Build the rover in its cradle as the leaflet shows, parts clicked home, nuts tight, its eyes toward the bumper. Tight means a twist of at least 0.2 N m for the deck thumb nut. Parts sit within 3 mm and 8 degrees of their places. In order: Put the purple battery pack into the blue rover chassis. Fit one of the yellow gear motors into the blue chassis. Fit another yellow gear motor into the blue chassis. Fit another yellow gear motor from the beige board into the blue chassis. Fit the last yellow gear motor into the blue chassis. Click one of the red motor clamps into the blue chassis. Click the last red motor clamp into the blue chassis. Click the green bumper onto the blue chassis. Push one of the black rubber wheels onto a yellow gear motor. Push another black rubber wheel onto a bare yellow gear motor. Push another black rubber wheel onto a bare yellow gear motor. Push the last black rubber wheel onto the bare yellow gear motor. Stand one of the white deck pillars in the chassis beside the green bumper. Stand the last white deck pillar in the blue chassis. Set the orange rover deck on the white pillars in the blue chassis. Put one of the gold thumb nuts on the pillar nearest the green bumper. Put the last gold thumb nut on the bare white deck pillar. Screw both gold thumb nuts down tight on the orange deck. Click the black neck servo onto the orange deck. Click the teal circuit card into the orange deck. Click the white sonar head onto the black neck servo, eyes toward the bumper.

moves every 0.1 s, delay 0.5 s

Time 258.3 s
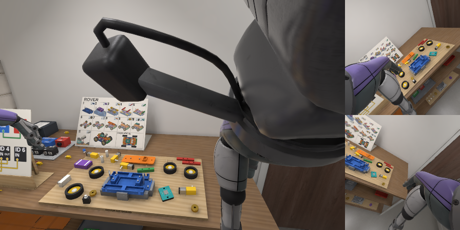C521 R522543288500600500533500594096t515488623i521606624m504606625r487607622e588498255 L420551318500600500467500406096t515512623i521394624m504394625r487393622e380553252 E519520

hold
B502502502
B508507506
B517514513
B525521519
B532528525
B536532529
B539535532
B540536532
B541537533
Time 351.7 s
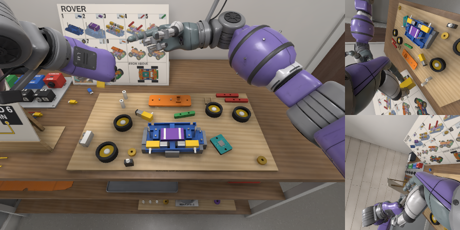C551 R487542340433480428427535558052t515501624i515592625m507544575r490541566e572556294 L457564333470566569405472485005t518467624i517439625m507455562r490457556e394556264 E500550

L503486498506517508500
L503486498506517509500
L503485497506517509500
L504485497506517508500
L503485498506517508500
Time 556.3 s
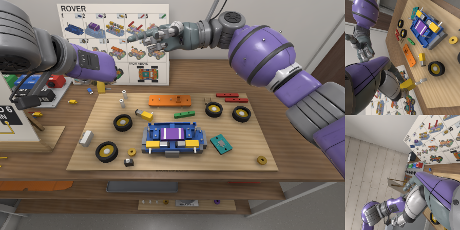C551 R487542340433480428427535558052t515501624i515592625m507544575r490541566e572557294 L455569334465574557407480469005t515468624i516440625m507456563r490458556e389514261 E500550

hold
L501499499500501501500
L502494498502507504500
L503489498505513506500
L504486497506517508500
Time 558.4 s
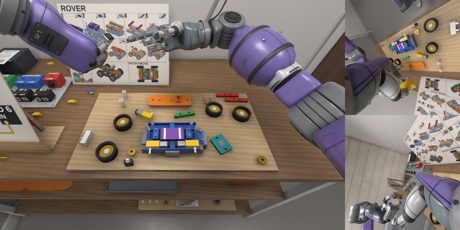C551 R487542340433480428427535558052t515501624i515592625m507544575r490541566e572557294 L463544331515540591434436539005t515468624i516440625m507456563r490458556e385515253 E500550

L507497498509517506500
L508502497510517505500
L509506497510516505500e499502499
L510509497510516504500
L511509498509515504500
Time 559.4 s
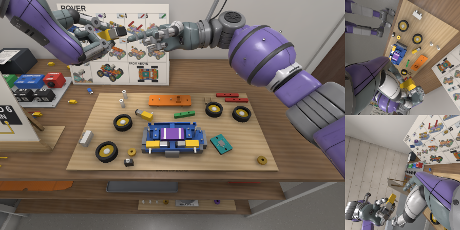C550 R487542340433480428427535558052t515501624i515592625m507544575r490541566e572557294 L472538328561522576481411541005t515468624i516440625m507456563r490458556e385516255 E500550

hold
R501499500501500500500
R504496498505498498500
R507492495510497495500
R508494493515496493500 L500499500
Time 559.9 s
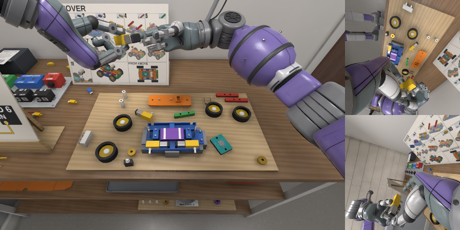C551 R487542340433480428427535558052t515501624i515592625m507544575r490541566e572557294 L477540330567520572486409538005t516468624i516440625m507455562r490457556e387516259 E500550

R508499493517495492500
R507507495517495492500
R505511496517495493500 L500499501499499500500
R504514495517495493500 L499495506496495499500
R504515495517495492500 L499491512492491498500
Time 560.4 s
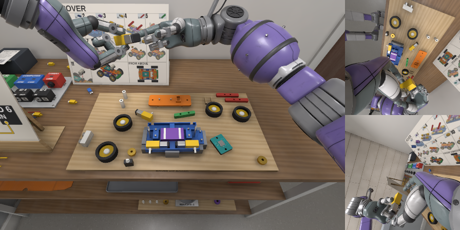C551 R489541338435490425427533559052t515501624i515592625m507544575r490541566e574553295 L477540330567520572486409538006t516468624i516440625m507455562r490457556e388516259 E500550

R504516496517495492500 L499492515489488497500
R503516496518495492500 L499495515488487496500
R503516496517495492500e506492499 L499503513487486496500e510491509
R503515496517495492500 L500510510487486496500
R504516495517495492500 L500516509487486497500
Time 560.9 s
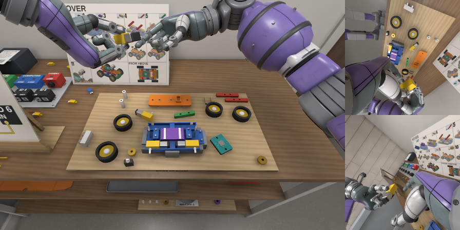C550 R493547335442523421425524562052t515501624i515592625m507544575r490541566e575549296 L477539332564522574483410541006t516468624i516440625m507455562r490457556e389514261 E500550

R504516495517495492500 L499520508487486497500
R503516495518495492500 L500521508487485496500
R503516494518495492500 L500521508487485496500
R503517494517495493500 L500522507487486497500
R503517494517495493500 L500521507487486496500e509499510
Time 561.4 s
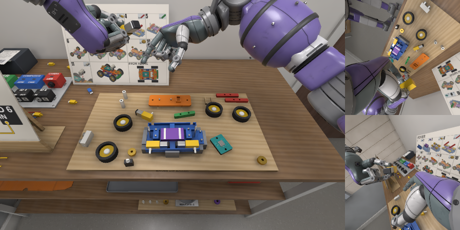C550 R495556333455554429422515561052t515501624i515592625m507544575r490541566e578547295 L476540339547536581466423554006t516468624i516440625m507455562r490457556e393511267 E500550

R503517494517495492500 L501521508487486496500
R504517494517495492500 L500521508487486496500
R503516494517495492500 L500522508487486496500
R504517493517495492500e511496495 L500521508488486496500
R504516493517495492500 L500521509487486497500
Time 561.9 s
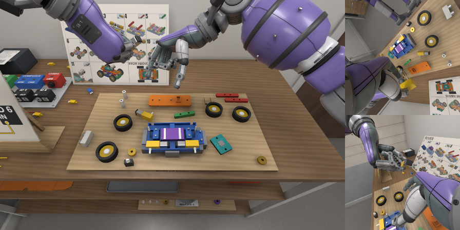C550 R497566331470579446418508557052t515501624i515592625m507544575r490541566e583547293 L475552343529553580447439559006t516468624i516440625m507455562r490457556e397512272 E500550

R505517493517495492500 L500521509487486497500
R505517492517495493500 L500522509487486496500
R505518492516495493500 L499521509488486496500
R504519494513496494500 L499522509487486496500e511507511
R502518496508497496500 L500521509487486496500e512505511
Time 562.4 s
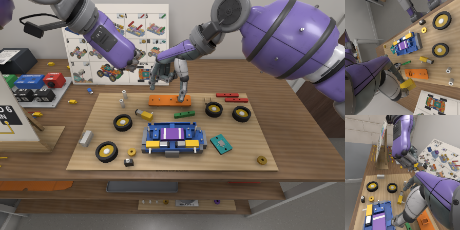C551 R500575329486595472414503551052t515501624i515592625m507544575r490541566e588546291 L474564347514569571428458555006t516468624i516440625m507455562r490457556e402514278 E500550

R501511498 L499522509487486496500
L499521509488486497500
R500502500500500500500 L499522509488487497500
R500500500 L499521510487486496500
L499521511487486496500
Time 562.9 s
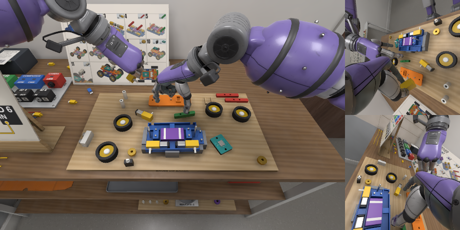C550 R503585327499600498410500544052t515501624i515592625m507544575r490541566e592548288 L474576352503584554413475543006t516468624i516440625m507455562r490457556e408517284 E500550

L499521511488486496500
L498521512488486496500
L498521513487486497500
L498521513487486497500
L498520512489487497500e521516510
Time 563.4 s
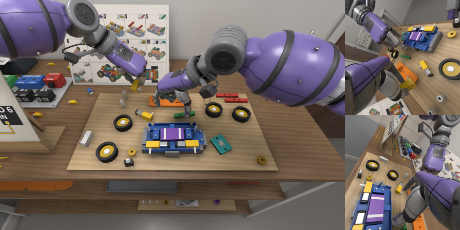C550 R503587326500600500410500544052t515501624i515592625m507544575r490541566e592548288 L473587355498594535404489526006t516468624i516440625m507455562r490457556e413523288 E500550

L498521509491490497500e520516508
L499520506494493498500e516517506
R500500500 L500513503
hold
L500500500
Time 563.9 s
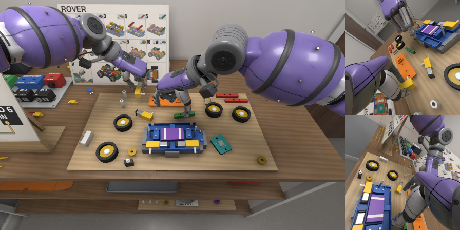C551 R503587326500600500410500544052t515501624i515592625m507544575r490541566e592548288 L472599361499600509400499500006t516468624i516440625m507455562r490457556e424534295 E500550

hold
L500498500500499500500
L502489499500496500500
L504479497500493500500
L507476493500488500500
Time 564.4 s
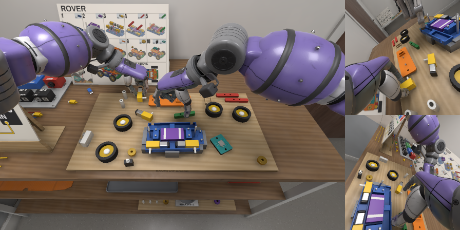C551 R503587326500600500410500544052t515501624i515592625m507544575r490541566e593548288 L472606363501600501400501491006t516468624i516440625m507455562r490457556e429538296 E500550

L508479490500483500500
L506484488500480500500
L501486487500480500500e479471487
L495490486500480499500e481470486
L489493486500480499500e483472484
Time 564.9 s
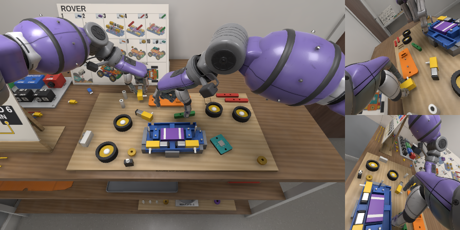C551 R503587326500600500410500544052t515501624i515592625m507544575r490541566e593548288 L473600362501600501401501484006t516468624i516440625m507455562r490457556e423533294 E500550

L484496485500480500500e482477483
L481497485500480500500e483480483
L481497485500480500500e485481483
L481497486499480500500e486486484
L481500486499480500500e485492484
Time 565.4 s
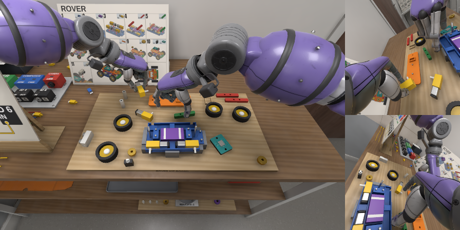C550 R503587326500600500410500544052t515501624i515592625m507544575r490541566e593548288 L473593356501600502413501451006t516468624i516440625m507455562r490457556e412518287 E500550

L481502487500480500500e483503485
L481505490500480500500e480515485
L480508492500479500500e479524485
L479510494500479500500e482527487
L479512494500479500500
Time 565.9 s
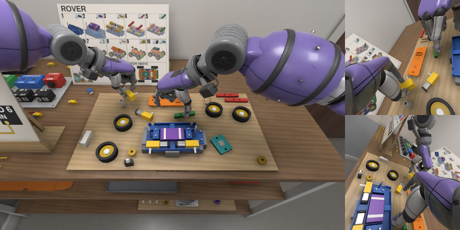C551 R503587326500600500410500544052t515501624i515592625m507544575r490541566e593548288 L464591348500600502436501423006t516468624i516440625m507455562r490457556e403510278 E500550

L479513494500480501500
L480513494500480501500
L480512495501480500500
L481513495501481500500
L485516496500485500500
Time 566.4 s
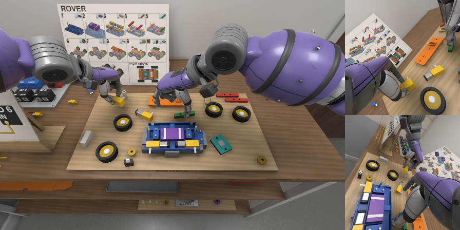C551 R503587326500600500410500544052t515501624i515592625m507544575r490541566e593548288 L453595343499600502468501405006t516468624i516440625m507455562r490457556e394521271 E500550

L490517497500490500500
L495511498
hold
hold
L500500500
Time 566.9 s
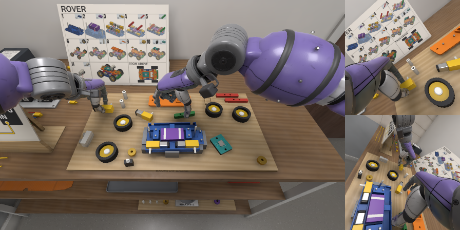C550 R503587326500600500410500544052t515501624i515592625m507544575r490541566e593548288 L444601340499600502500502400006t516468624i516440625m507455562r490457556e392525268 E500550

hold
L500502500
L501503500499500500500
L501504500
L501503500499500501500
hold
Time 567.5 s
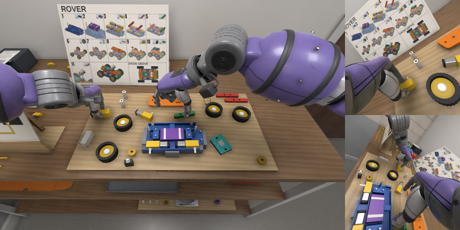C551 R503587326500600500410500544052t515501624i515592625m507544575r490541566e592548288 L441606340498600502509502400006t516468624i516440625m507455562r490457556e392528268 E500550

hold
R500494503495502502500 Lt502480493i503520492
R500488505489503505500 Lt501493498i501507498
R500484507485504507500 Lt500501500i500499500
R500483508484505507500 Lt500501500i500499500
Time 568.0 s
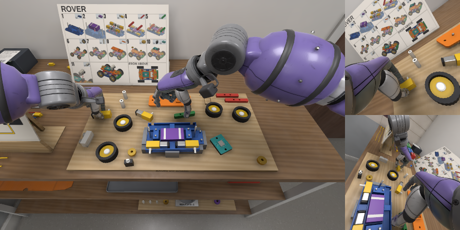C551 R503587326500600500410500544052t515501624i515592625m507544575r490541566e592548288 L441607339498600501509501400006t516468624i516440625m507455562r490457556e392528269 E500550

R500482507484505507500 Lt500501500i500498500
R500481507483505508500 L500499500t500502500i500498500
R500482507483505508500 L500498500t500505500i500494500m500500502r500501502
R500482507483505507500 L500496500t500506500i500494500r500501505
R501483506484505507500 L500494500t500503500m499501507r500503507
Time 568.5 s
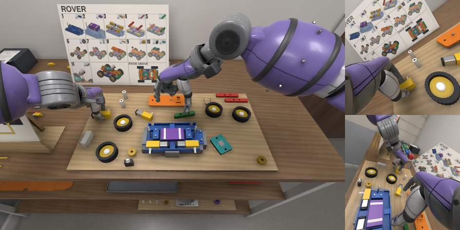C550 R503582328492598484412501548052t515501624i515592625m507544575r490541566e591548289 L441607339498600501509501400008t516470624i516439626m507455562r490457556e392528269 E500550

R501482506483505508500 L500491500500500499500m499500506r500502507e499494498
R500483505483505508500 L500490500m499500506r500501505e498493497
R500483506483505508500 L500489500499500498500m500500502r500500503e498493497
R500484505483505507500e494499504 L500491499i499500500m500500502
R501482505483505507500 L500492499m500500502
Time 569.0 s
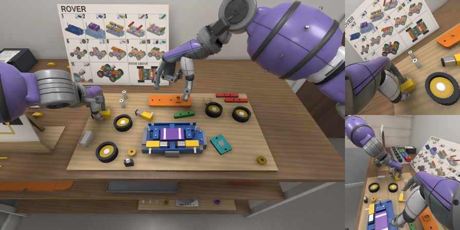C551 R502572330477587457416506555052t515501624i515592625m507544575r490541566e588547291 L442606339498600501509501400017t515475624i516433626m507455564r490458559e392528269 E500550

R501482505483505507500 L500495500
R500485505483505508500 Lt500501500m500500502
R500485505484505508500
R501483505483505508500
R500484504483504507500 Lm500500501
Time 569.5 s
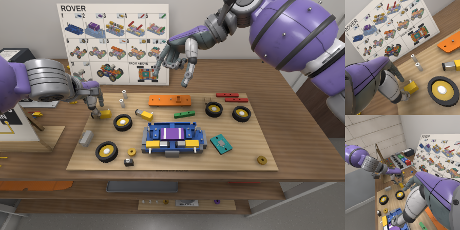C551 R502561332460564434421512560052t515501624i515592625m507544575r490541566e584546293 L442601339500600500509500400017t515475624i515431626m506456571r490460565e391524267 E500550

R500484504483504507500
R500484504483505507500 Lm500501501
R500484504483505508500
R500484503483505508500e503504498
R500485504483505508500
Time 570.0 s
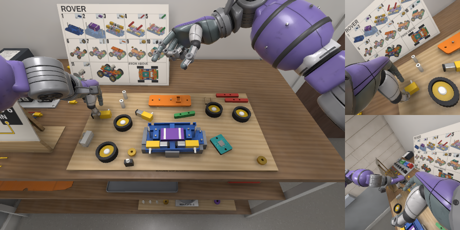C551 R501552334448538423424520562052t515501624i515592625m507544575r490541566e581548294 L442600339500600500509500400018t515476624i515431626m506456573r490460566e391524267 E500550

R500488505483505507500
R499492506484505507500
R498499507486504506500
R498503507489504505500
R498505505493502503500
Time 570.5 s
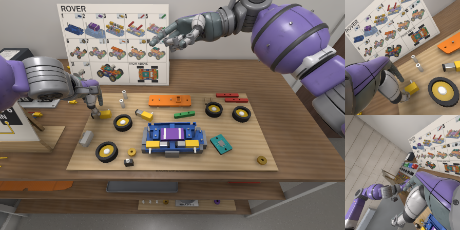C551 R501541336438503422426529560052t515501624i515592625m507544575r490541566e581550293 L442600339500600500509500400017t515476624i515431626m506457574r490460566e391524267 E500550

hold
hold
hold
L500507500500499500500
L500515499500498500500t499498500i500504499
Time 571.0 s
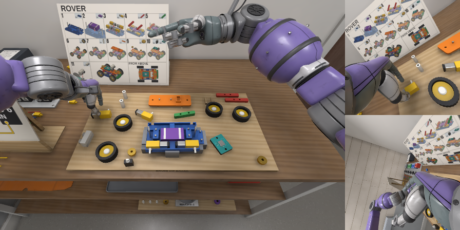C551 R500540340433480428427536558052t515501624i515592625m507544575r490541566e580554292 L442600339500600500509500400017t515476624i515431626m506457574r490460566e391524267 E500550

L500518499t499496500i500507499
L500515500t500496500
L500509500t500496500i500504500
Lt500496500i500503500
Li500503500
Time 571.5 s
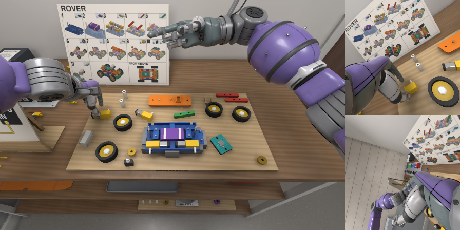C550 R500540340434480428427536558052t515501624i515592625m507544575r490541566e579555292 L442603339500600500510500400017t515476624i515431626m506457574r490460566e392525268 E500550

Lt500496500i500504500
Lt501496499i501504499
Lt501486496i502514495m500500498r500500498
R498500500 L500498500t502476491i504523490m500500497r500500497
R486501502 L501490500500503501500t503473489i505525488m500500497
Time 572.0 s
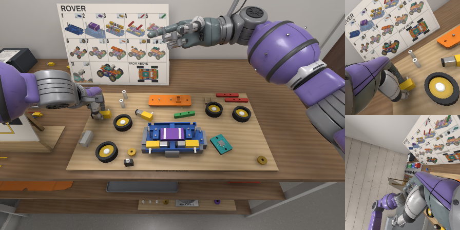C550 R500540340434480428427536558052t515501624i515592625m507544575r490541566e579555292 L442607339500600500510500401008t515470624i515438625m506457574r490460566e392527269 E500550

R473503504 L503481499500507503500t503473489i505525489m500500497r500500497
R469506501 L505479499500512505500m500500497r500500497e500485499
R475506497 L507483498499516507500m500500497e501486501
R486505496 L509484498498518509500m500500497r500500497e503487501
R495502498 L509485497498518509500e501494501
L509486497499518508500m500500497r500499497e500496499
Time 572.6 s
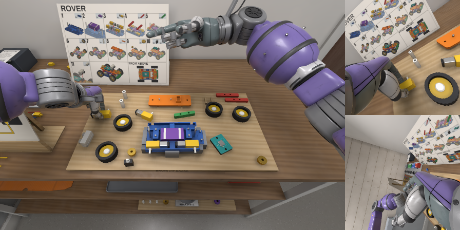C551 R496540340434480428427536558052t515501624i515592625m507544575r490541566e575555294 L442604339499600500507500400005t515468624i516440625m506457571r490460563e391526268 E500550

L509486497499518508500e501493500
L509487496499518508500i505526488m500500497
L508485497500518508500m500499498r500499499
L507485497501518509500
L507486497502518509500
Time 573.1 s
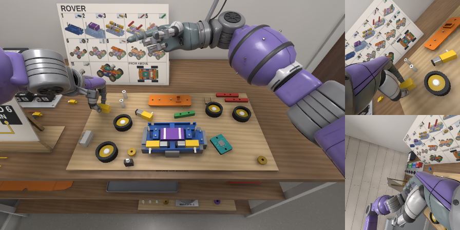C551 R487543340434480428427536558052t515501624i515592625m507544575r490541566e572556294 L445596338486599500481497402004t515467624i516440625m506456567r490460559e392521268 E500550

L507486496504517508500
L506485496505517508500
L506485496506517508500
L506485497506517508500e495500494
L506486497506517508500
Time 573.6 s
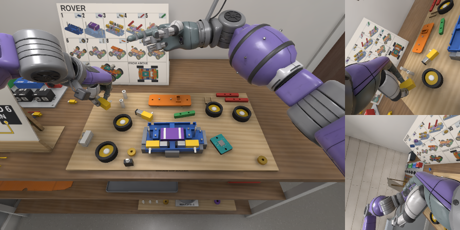C550 R487542340434480428427536558052t515501624i515592625m507544575r490541566e572556294 L449588336471595508449492415005t515467624i516440625m507455564r490458556e393516268 E500550

L505486497506517509500
L505486496506517509500
L505485496506517508500
L505485496506517508500
L505485496506517508500e496501493
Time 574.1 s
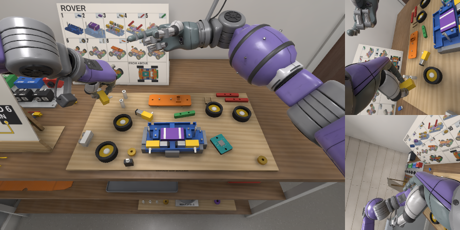C551 R487543340433480428427536558052t515501624i515592625m507544575r490541566e572556294 L452580335463588528426490433005t515467624i516440625m507455563r490458556e391515266 E500550

L504486497506517508500e496502493
L504486497505517508500e496500493
L504485497506517508500
L504487497506516508500
L503491498504511505500
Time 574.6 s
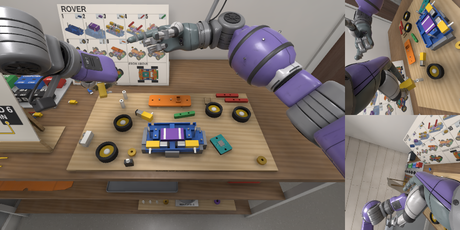C550 R487543340434480428427536558052t515501624i515592625m507544575r490541566e572556294 L455572334462578549411483458005t515467624i516440625m507455563r490458556e390514262 E500550

L501497499501504502500
hold
hold
L501494499502507503500
L503488497505514507500e496506495
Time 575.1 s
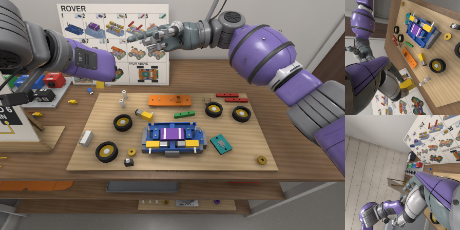C550 R487542340434480428427536558052t515501624i515592625m507544575r490541566e572556294 L457564333469567568405473483005t515467624i516440625m507455563r490458556e388513259 E500550

L504485497506517508500e496507495
L504486497506517508500t504474490m500499499r500499499
L503486498506517508500
L504486497506517509500
L504485497506517509500
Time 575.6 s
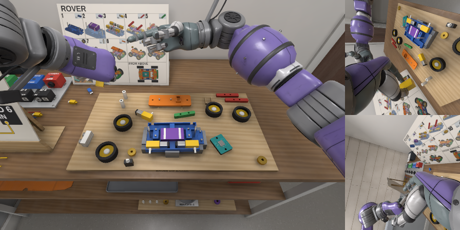C551 R487542340434480428427536558052t515501624i515592625m507544575r490541566e572556294 L457563333471565570405471487005t515467624i516440625m507455563r490458556e388513258 E500550

L503485497506518508500e498504496
L503485498506518508500
L503486498506517509500
L503485499506517509500
L503486498506517508500
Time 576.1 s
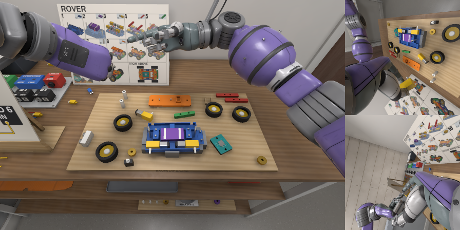C550 R487543340434480428427536558052t515501624i515592625m507544575r490541566e572556294 L460555332487552584412455514005t515467624i516440625m507454563r490457555e386514255 E500550

L503486498506517508500
L503485498506517508500
L503484499506517508500
L503485499506517509500
L504487499507517509500
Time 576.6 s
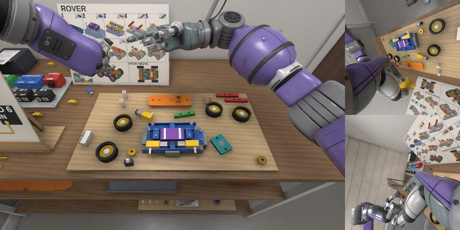C551 R487542340434480428427536558052t515501624i515592625m507544575r490541566e572556294 L462547331505543590426442532005t515467624i516440625m507454563r490457555e385515254 E500550

L504489499507517508500
L505493498507517507500e501497501
L506497498508517506500e500499500
L509502498510517505500e500501500
L510506497510517504500
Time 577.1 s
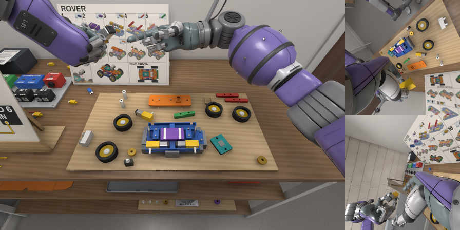C551 R487542340434480428427536558052t515501624i515592625m507544575r490541566e572556294 L465538330530535589450426546005t515467624i516440625m507454563r490457555e386513254 E500550

L510508496510516504500
L510509498510515504500
L513509505507511503500
L515507511504506501500
L511504510
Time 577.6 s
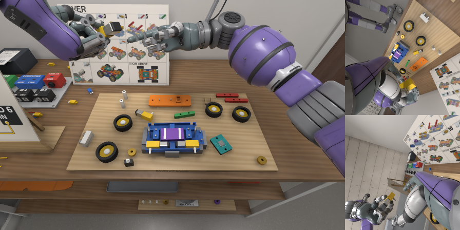C550 R487543340434480428427536558052t515501624i515592625m507544575r490541566e572556294 L470536329553527581474415545005t515467624i516440625m507454563r490457555e386514254 E500550

hold
hold
hold
R504496498506499498500
R508492495512497495500
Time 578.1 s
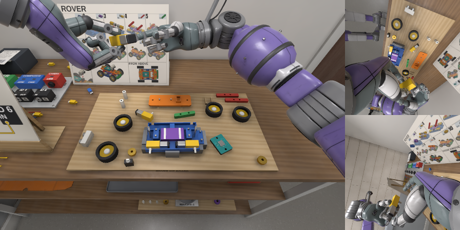C551 R487543340433480428427536558052t515501624i515592625m507544575r490541566e572556294 L477540330567520572486409538005t515467624i516440625m507454563r490457555e388515259 E500550

R509493493515496494500
R508499493516495493500
R506506495517495492500
R505511496517495492500 L500500501
R504515496517495492500 L499495506496496499500
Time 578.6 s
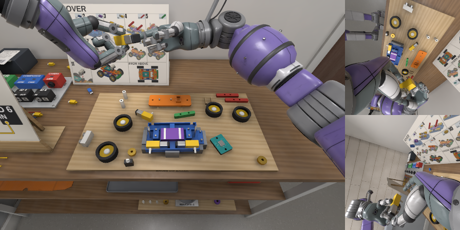C551 R488542339434485426427534559052t515501624i515592625m507544575r490541566e573554295 L477540331566520572486409538005t515467624i516440625m507454563r490457555e388515259 E500550

R504515496517495492500 L499491511492491498500
R504515496518495492500 L499491515489488497500
R504516496517495492500 L499496515488487496500
R503516495517495492500 L499502513487486496500
R503516495518495492500 L499510511487485496500e509493510
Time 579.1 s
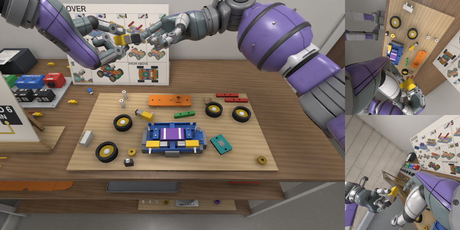C551 R492545336440516421425526562052t515501624i515592625m507544575r490541566e575549296 L477540331566520572486409539005t515467624i516440625m507454563r490457555e388514259 E500550

R503515495517495492500 L500516509487486497500e508494509
R504516495517495492500 L500520508487485497500
R503516495517495493500 L500521507487486496500
R503516495517495493500e510496497 L500521507488486496500
R503517495517495492500 L500521507487486496500
